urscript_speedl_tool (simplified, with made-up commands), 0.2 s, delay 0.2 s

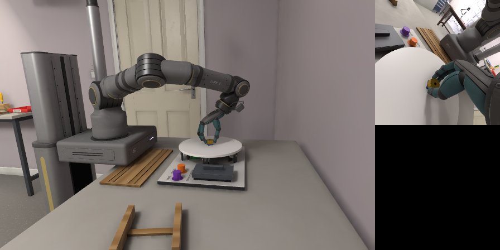R 71 244 816, 0 100 0, -100 0 0, 20, tips 12 22 104, 20 55 104, 6 56 105. Base. Camera 319, -1 22 98, 100 5 0

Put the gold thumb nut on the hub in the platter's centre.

speedl(in_tool([0.005, 0.001, 0.004, 0.01, 0.02, 1.96]), a=5)
rq_move(236)
set_thumb([0.000, 0.000, 0.000])
set_index([0.000, 0.000, 0.000])
set_middle([0.000, 0.000, 0.000])
set_base([0.000, 0.000, 0.00])
